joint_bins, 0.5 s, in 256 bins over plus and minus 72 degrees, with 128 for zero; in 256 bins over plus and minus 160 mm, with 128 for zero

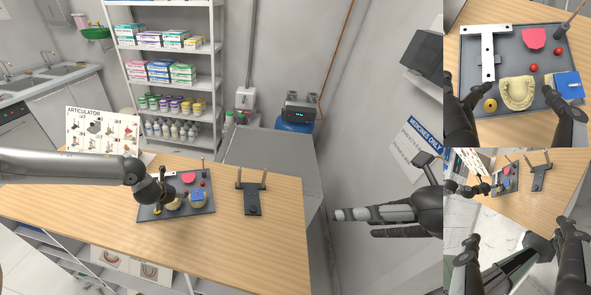R joints 54 75 -18 139 -77 28 -129, 392 -185 364, 20 64 -74, 42 -74 -52, 126, tips 0 -75 145, 23 74 147, 0 74 147, -23 74 147. L joints 94 62 -122 118 -45 -42 -123, 547 330 74, 55 12 -83, 21 -98 0, 86, tips 0 53 145, 23 -102 129, 0 -51 147, -23 -102 129. Torso joints 857. Base. Camera 137 21 695, 76 19 -62, 24 -97 0

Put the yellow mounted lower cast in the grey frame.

128 128 128 128 128 128 128 255 128 128 128 128 128 128 128 128 128 128 128 128 122 126 126 124 139 126 121 151 128 122 128 128 128 128 128 132 128 128 128 128 128 128 128 128
